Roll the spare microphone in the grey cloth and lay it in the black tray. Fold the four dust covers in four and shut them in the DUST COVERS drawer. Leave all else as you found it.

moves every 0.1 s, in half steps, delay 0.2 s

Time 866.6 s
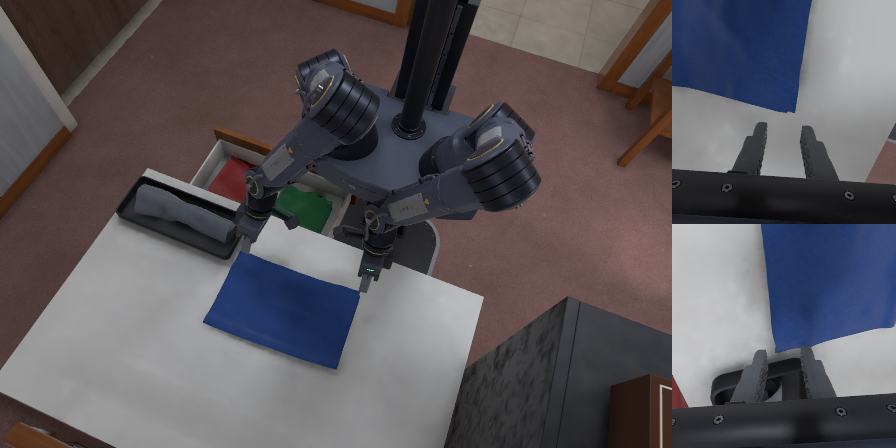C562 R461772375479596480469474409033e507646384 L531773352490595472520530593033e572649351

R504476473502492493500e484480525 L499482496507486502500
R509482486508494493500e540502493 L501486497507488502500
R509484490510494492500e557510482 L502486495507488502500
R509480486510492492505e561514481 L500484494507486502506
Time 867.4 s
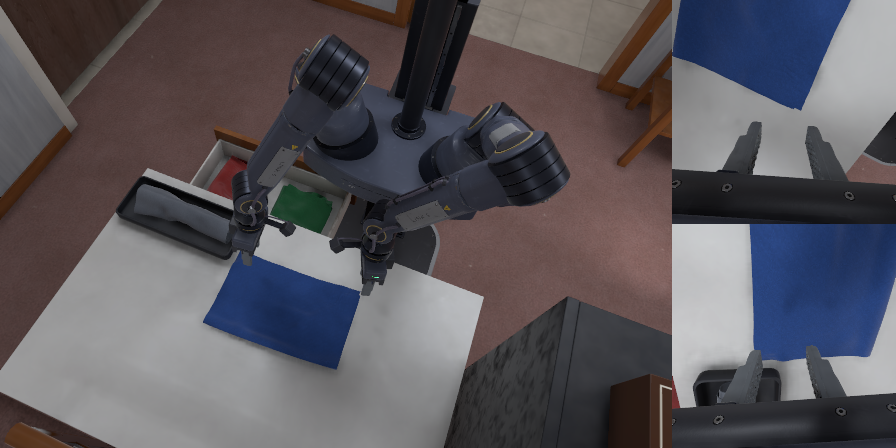C562 R464763365494599489478488403044e510641389 L531765349493598483496517598044e582646351

Re499502498
R501498502500500500500
hold
hold
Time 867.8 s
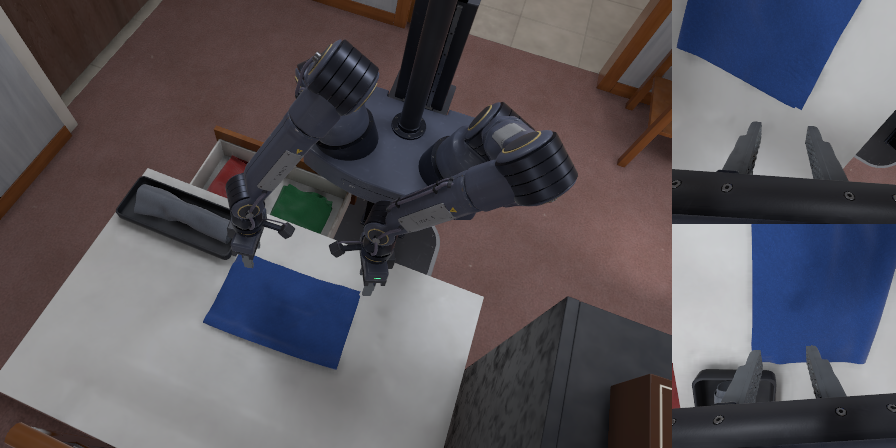C562 R464762364496599490479490403044e511642389 L531765349493598484494516599044e583646350

R500500500
R499500496498498501500
R500502489497492503500
R500504478496484506500
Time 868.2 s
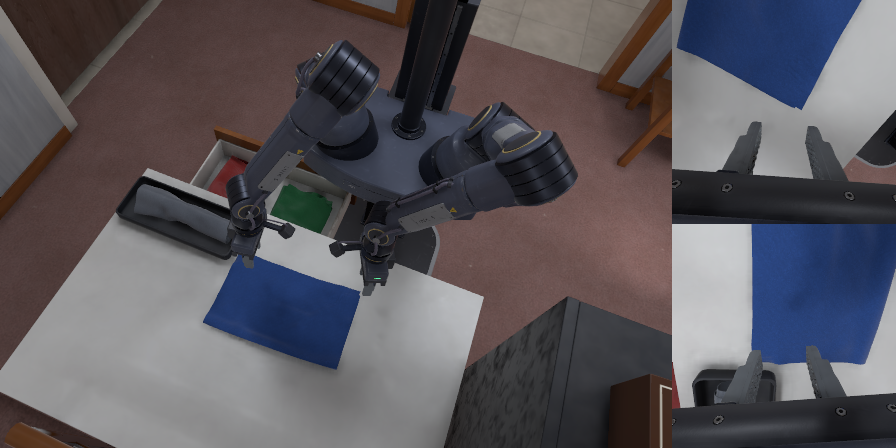C562 R464762364496599490480489403044e511642389 L531765349493598484494516599044e583646350

R502506465495478510500
R502508454492472514500e506512489
R505510442489466517500e508514488
R508510432488460520500e508516486
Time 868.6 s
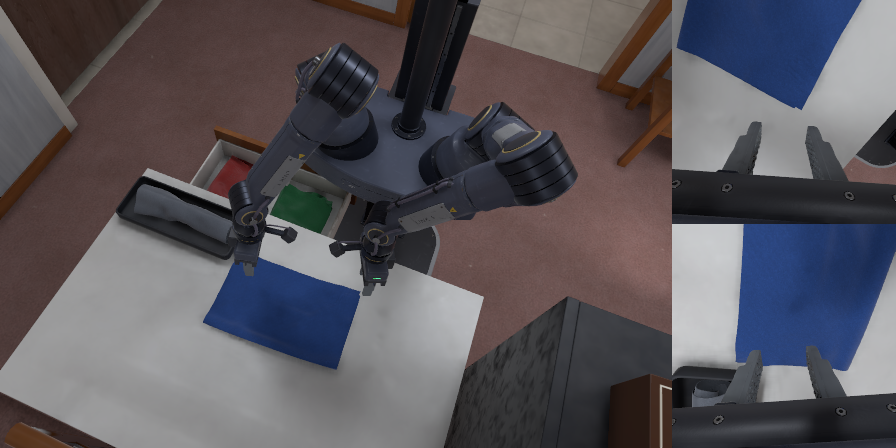C562 R464763357491599486495485401044e512643387 L531765349493598484494516599044e582646350

R511510423487456522500e507518484
R515510413486452525500e504520481
R520510407485452527500e502522482
R526508400484452530500e499522481
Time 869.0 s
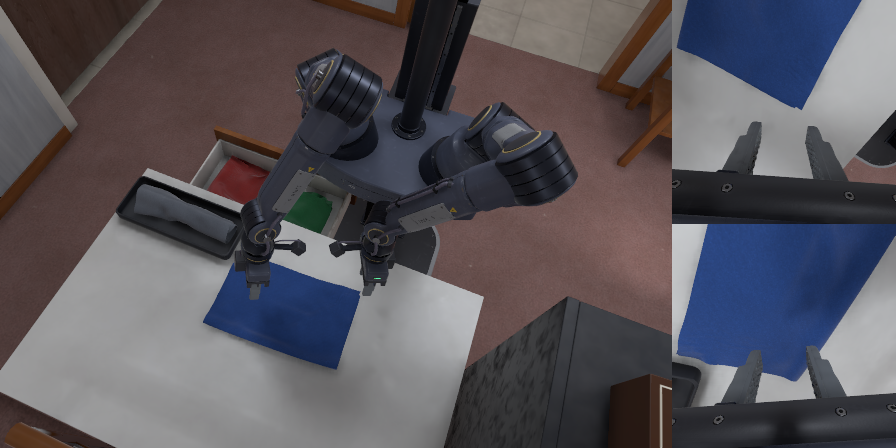C562 R466766341483595473527479406044e513647384 L531765349493598484494516599044e582646351

R530506400484456532500e495522481
R533502402487458533500e490524480
R533500403487464533500e484524481
R530496407488470530500e478526481
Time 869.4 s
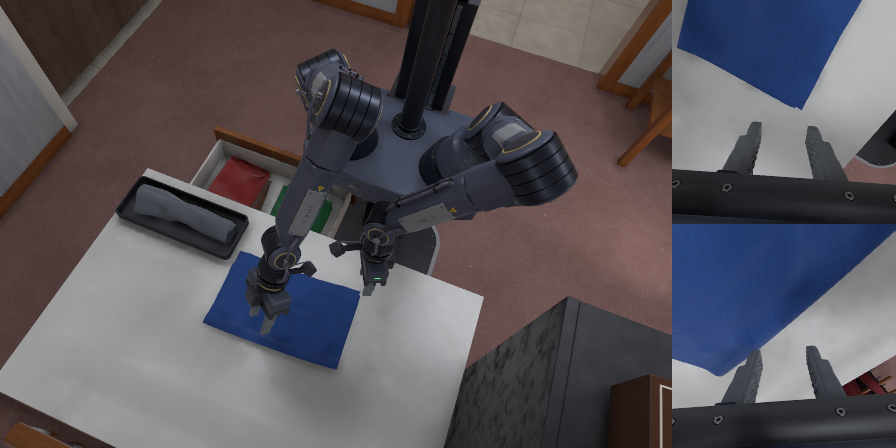C562 R472768321474587458560480423044e514651380 L531765349493598484494516599044e582645350

R528494416492478529500e471526479
R525494432499486526500e469526480
R525494443505492524500e469526480
R525498458512494521500e469528482
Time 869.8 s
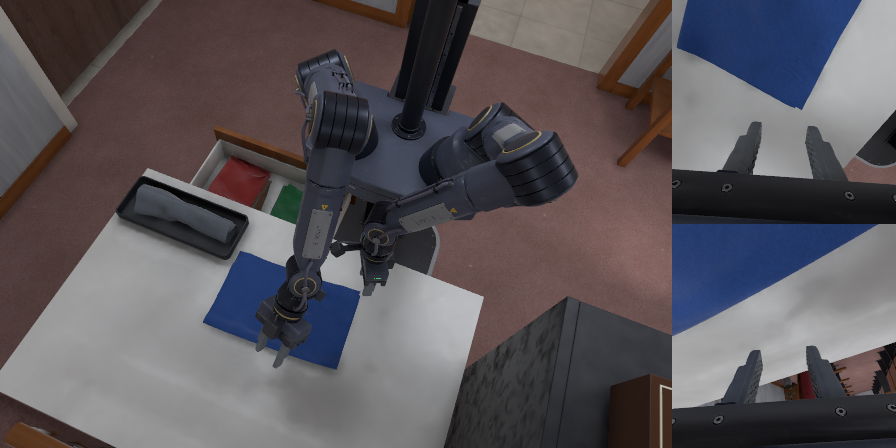C562 R478767303465578449575491435044e509656377 L531765349493598484494516599044e583645351

R525502475518496514500e468528484
R529506491524498508500
R535508501531498503500 L501498502
R540508510535494495500
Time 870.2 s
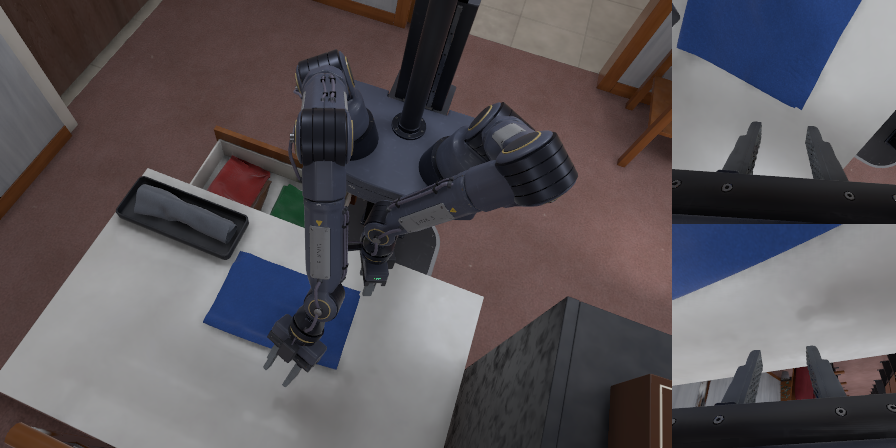C562 R483768297457580458577508437044e502662373 L531765349493598484494516599044e582646351

R547508516539492489500
R547506522538490483500e473524491
R552502525537486479500
R554496524534484476500
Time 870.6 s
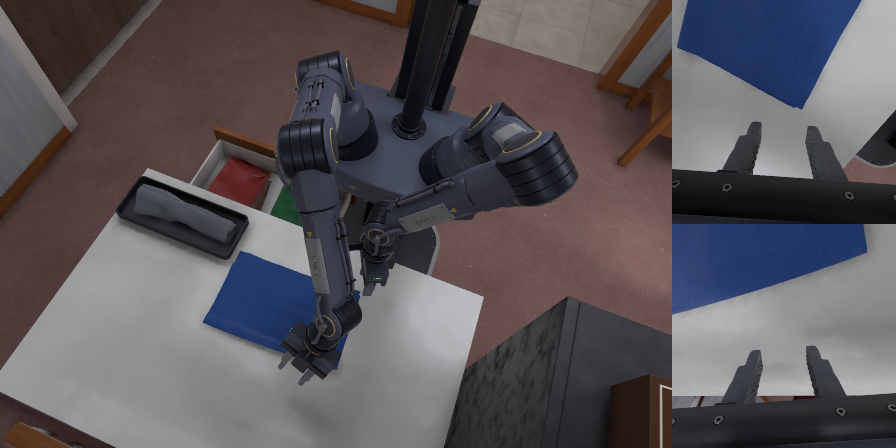C562 R492770300464591478581518444044e496667371 L531765349493598484494516599044e583645351

R552492523529484474500
R549488522526484473500
R544486519522484474500e483518496
R538486515517486478500e492516495
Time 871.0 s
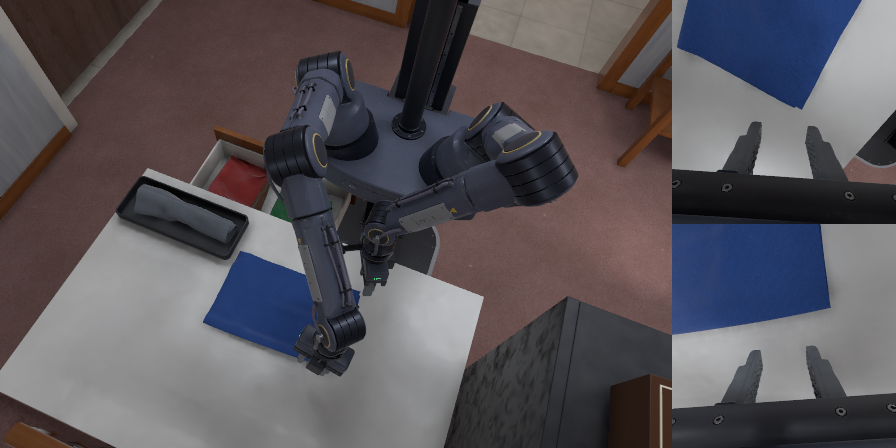C562 R503768304483598496589514457044e491670370 L531765349493598484494516599044e582645351

R530486512512488482500e494512496
R523490508509492486500
R513492506505494490500
R506496504
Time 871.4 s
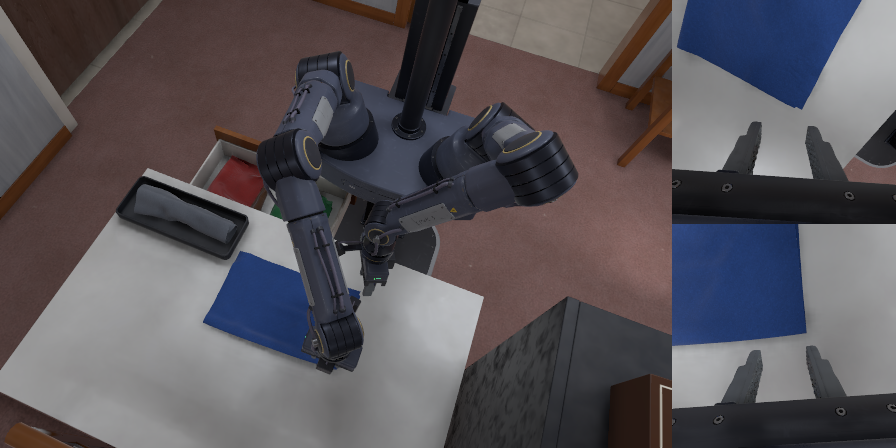C562 R509766306496600505594506466044e489672370 L531765349493598484494516599044e583645351

hold
hold
R501500502500500500503 L494500500503486501500
R501502502 L489502498508470503503
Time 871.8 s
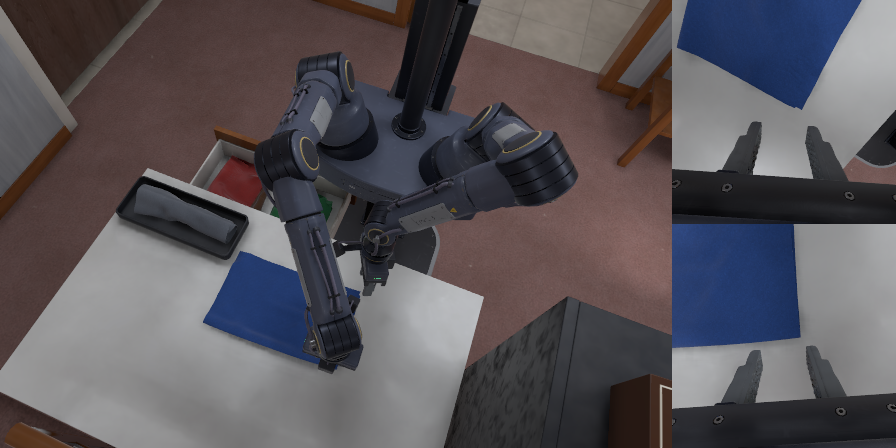C562 R510766307498600506595504468044e489672370 L531765349493598484494516599044e583645351

R501504502 L485504499508464503500
R501506502500500500505 L487506499508464503505
R501508504 L487506501508464503500
R501508502 L487508501508462505500
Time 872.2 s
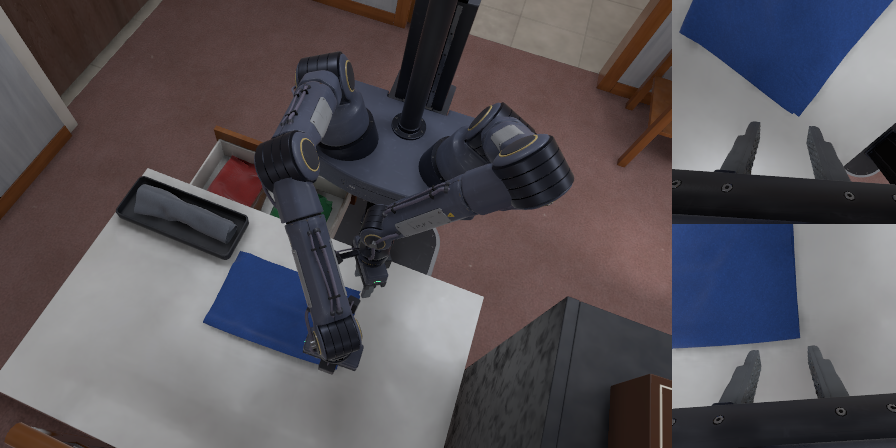C562 R510767307498600506595504468049e489673370 L528766348494599487472511595049e581647350

R501510502 L487510501508464505500
R499510503500500500504 L490512502510464503503
R500512504 L492512501508464503500
R501510502 L494512500508464503500
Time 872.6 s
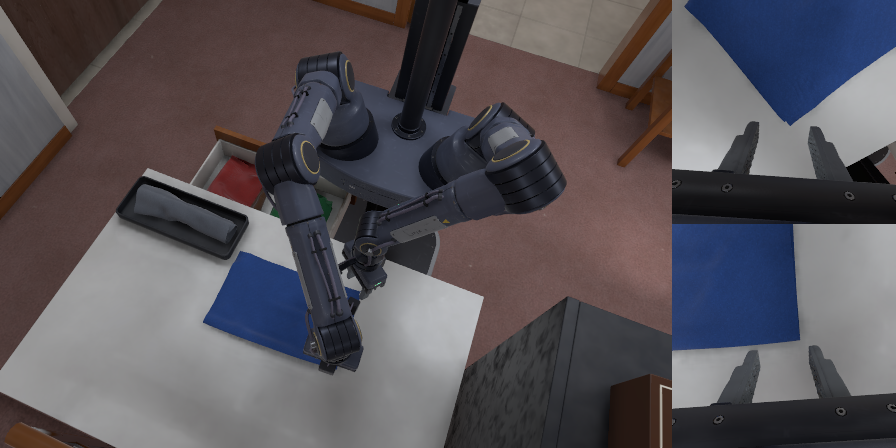C562 R510769307498600506595504468053e489674369 L526768348494600492448504585052e579649348

R501512502 L494512502508464505500
R501512502 L496514501508464505500
R501514502 L499514503505468502500
R501516502 L500516504503470501503
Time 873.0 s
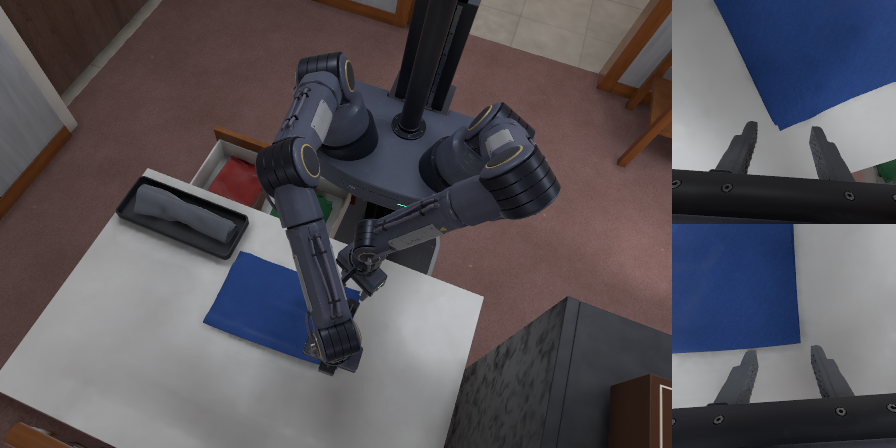C562 R510772307498600506595504468053e489676369 L524771348493600497428497569052e577651348

R499518503 L499520503502472499500
R499520503 L499524503500472500500
R501522502 L501526502500472500500
R501524502 L501526502500472500500
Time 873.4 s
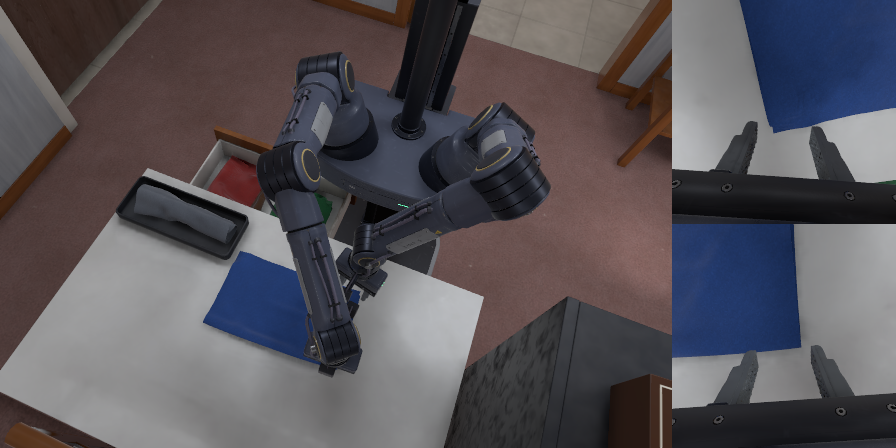C562 R510776307498600506595504468053e489678368 L524775348494600497415496552055e573652348

R501524502 L501528502502472499500e479518495
R499522503 L501528502502474499500e479520495
R501514502 L503518501500484500500e486512497
hold
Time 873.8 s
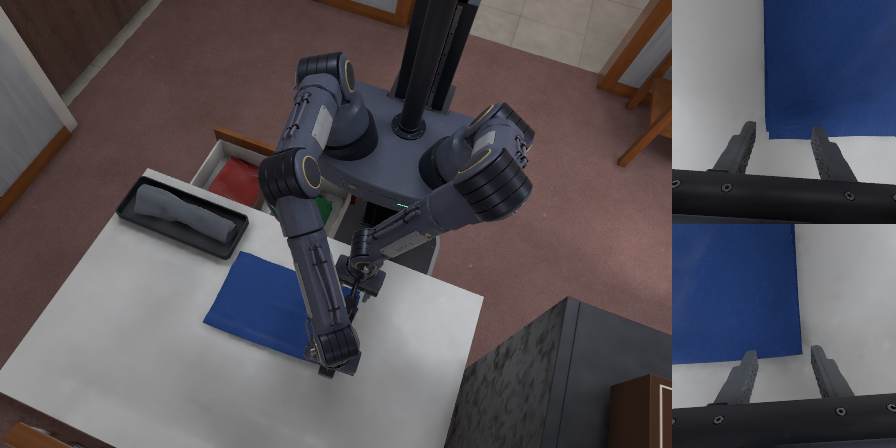C562 R510781307498600506595504468053e490682367 L524781348495600497406496535055e568655348

R501498502
L501500502500500500500
R501500502 L501502502
R500510504 L500512504
R500522506 L500522504
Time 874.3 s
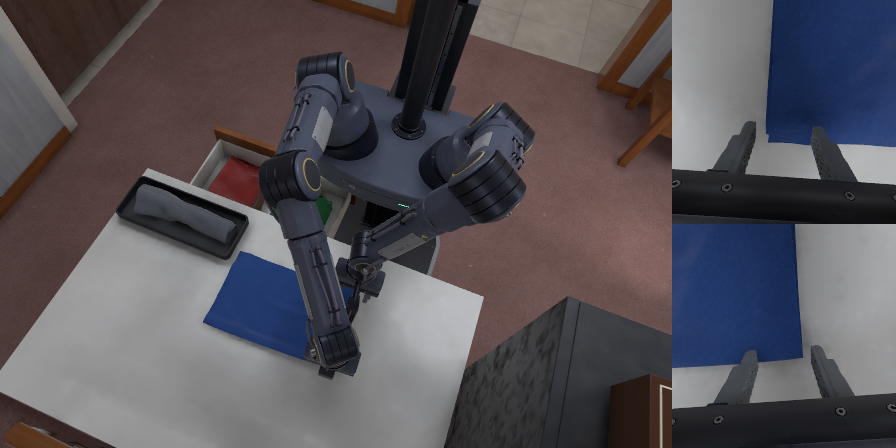C562 R510782307498600506595504468053e490682367 L524782348495600496405496532055e567655348

R498522507 L500522504
R499512503 L501514502
R501508502 L501508502
R501506502 L501506502
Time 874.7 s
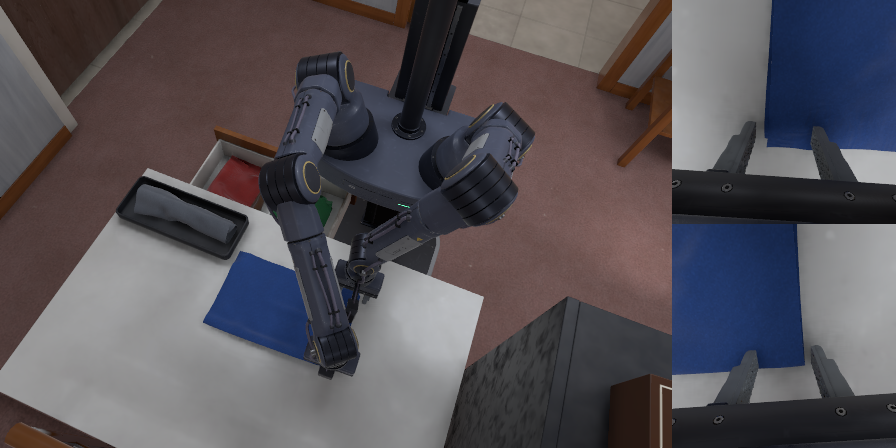C562 R510785307498600506595504468053e490684366 L524786349495600496405496532055e564658348

R501504502
hold
hold
hold
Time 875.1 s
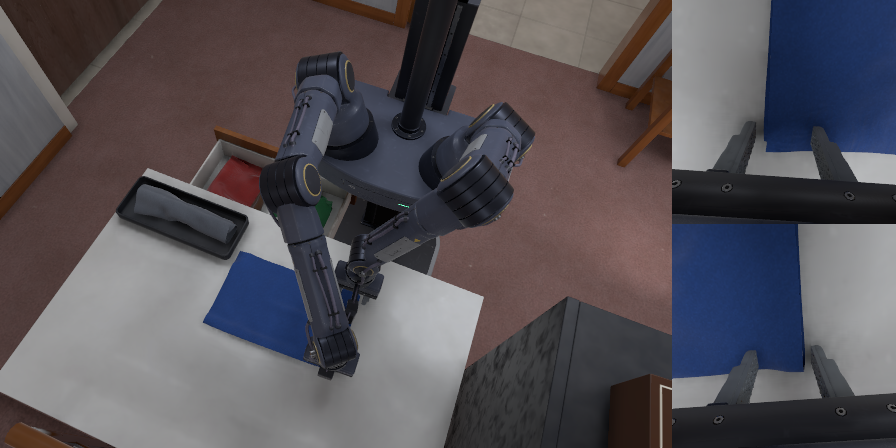C562 R510787307498600506595504468053e490685366 L524787349494600496405496532055e563658348

R499500503500500500497 L499502503500500500495
R497500503500500500493 L497502503500500500491
R495500504 L495502504
R493500505501500502491 L493502505500500500487
R493498505 L495502504500500500493
R495498504500500500494 L497502503500500500493
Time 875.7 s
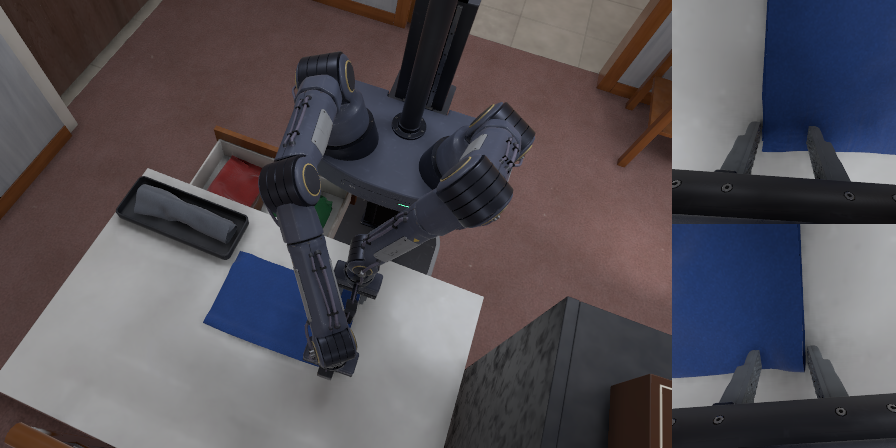C562 R510787308498600506595504468042e489685366 L523787349494600496405496532042e563659348

R495500504 L497502503
R497498503500500500497 L497502503499500498497
R497498503 L495502504
R497500503500500500495 L497502503500500500496
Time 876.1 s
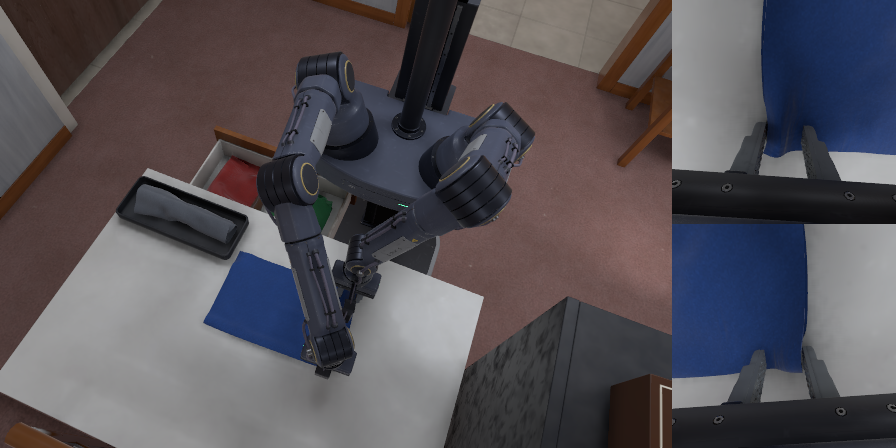C562 R508787308498600506595504468033e489685366 L522787349494600496405496532033e562659348

R494500502 L495502504
R495498504500500500497 L497502503500500500496
R495498504 L495502504
R497500503500500500495 L497502503499500498497
